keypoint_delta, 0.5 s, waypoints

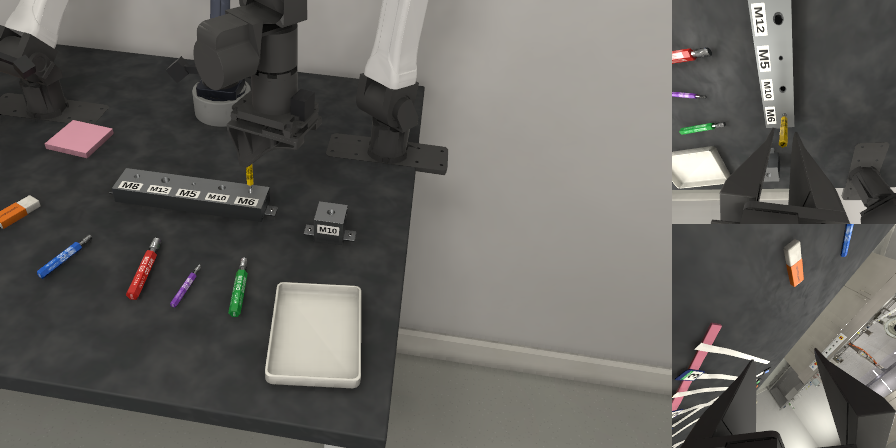R -522 478 717, -9 66 -75, 66 -53 -54, 75. L -101 495 701, 0 100 -3, 41 2 91, 25. Camera 585, 3 66 75, 100 -4 0

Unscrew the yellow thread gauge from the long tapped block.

R500500500 L503502502528498469477500532
